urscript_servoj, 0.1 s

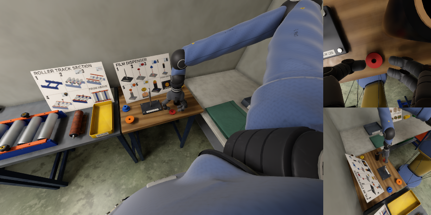R joints 119 58 -131 134 -69 0 -82, 532 -338 32, 0 0 -100, -45 -89 0, 48, tips 0 -36 159, 15 34 160, -15 35 160. Torso joints 651. Camera 125 -42 624, 59 -29 -76, -44 -90 0
servoj([2.0700, 1.0088, -2.2793, 2.3428, -1.1985, -0.0046, -1.4328])
rq_move(174)
set_thumb([0.000, -0.036, 0.159])
set_index([0.015, 0.034, 0.160])
set_middle([-0.015, 0.035, 0.160])
set_torso([0.651])

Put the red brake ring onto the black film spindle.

servoj([2.0688, 1.0071, -2.2786, 2.3426, -1.1978, -0.0041, -1.4444])
rq_move(175)
set_index([0.015, 0.035, 0.160])
